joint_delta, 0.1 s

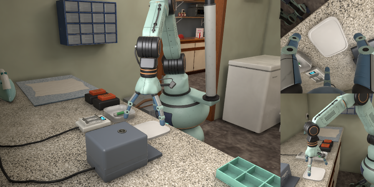R joints -37 22 95 -7 57 11, 393 301 65, 0 -1 -100, 87 49 -1, 142, tips 0 -82 147, 71 41 146, -71 41 146. Torso joints 237. Camera 883 924 399, -56 -77 -30, -81 59 0

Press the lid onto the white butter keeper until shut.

R500499502501498500500t500501500i500499500m500500500
